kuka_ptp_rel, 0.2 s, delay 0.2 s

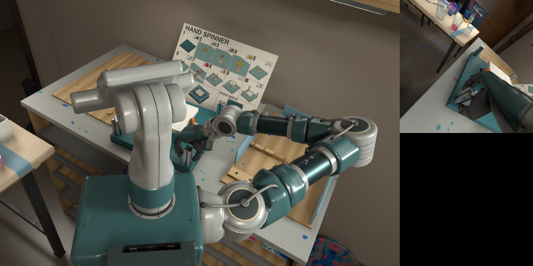R joints 108 66 -122 125 88 -34 0, 441 -120 922, 1 4 -100, 54 84 4, 33, tips 15 23 124, 24 71 125, 7 70 125, -10 41 64, -22 39 58. Torso joints 670. Base. Camera -275 -7 1708, 72 -14 -68, -11 -99 9

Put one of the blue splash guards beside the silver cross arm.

PTP_REL {A1 2.85, A2 1.16, A3 3.02, A4 -0.20, A5 5.42, A6 -4.45, A7 -2.32}
GRIP(32.9)
SET_little({little_x -0.3, little_y 0.0, little_z 1.3})
